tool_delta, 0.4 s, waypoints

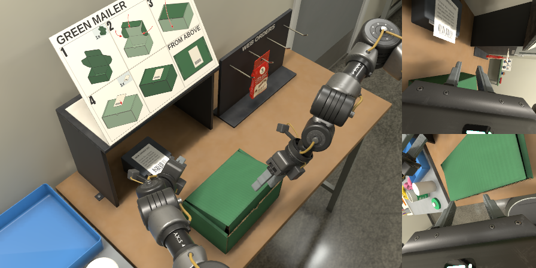R 169 994 663, -55 82 -16, 67 54 51, 64. L -67 1014 736, 22 52 83, 47 -80 38, 34. Base. Camera 1190, 0 76 64, 100 0 0

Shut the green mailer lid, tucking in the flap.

R530488510481499465506 L539464488480521472500 B500500500
